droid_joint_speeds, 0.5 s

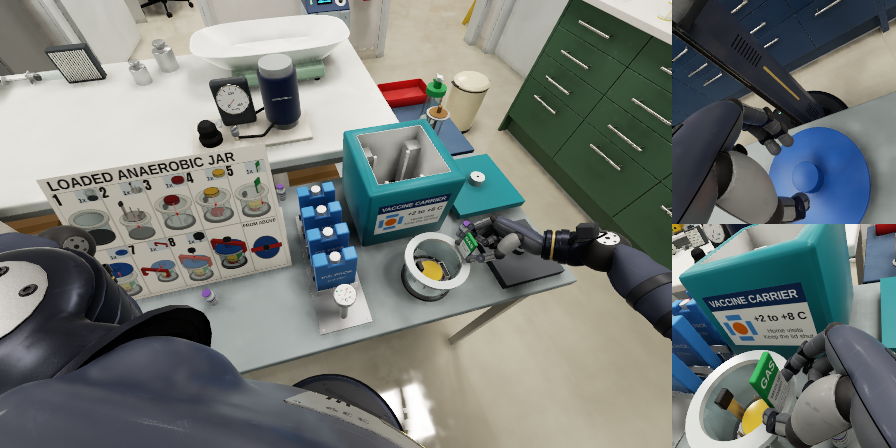R joints 54 43 -76 75 138 -52 -24, 511 -97 116, -53 65 -55, 77 64 1, 17, tips 15 25 124, 15 68 125, 7 45 62, -10 43 56, -22 42 50. L joints 78 122 -125 123 102 -72 -135, 70 426 72, 0 0 -100, 57 82 0, 47, tips 15 -16 124, 24 -78 125, 6 -78 125, -10 -41 66, -22 -39 60. Torso joints 732. Base. Camera 115 30 652, 52 24 -82, 42 -91 0

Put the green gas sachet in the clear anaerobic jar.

[0.00, 0.00, 0.00, 0.00, 0.00, 0.00, 0.00, 0.80, -0.002, -0.027, 0.006, -0.003, 0.028, 0.006, 0.000, 0.000, 0.000, 0.000, 0.000, 0.000, 0.000, 0.000, 0.000, 0.00, 0.00, 0.00, 0.00, 0.00, 0.00, 0.00, 0.52, 0.000, 0.000, 0.000, 0.000, 0.000, 0.000, 0.000, 0.000, 0.000, 0.000, 0.000, 0.000, 0.000, 0.000, 0.000, 0.000, 0.000, 0.000, 0.000]
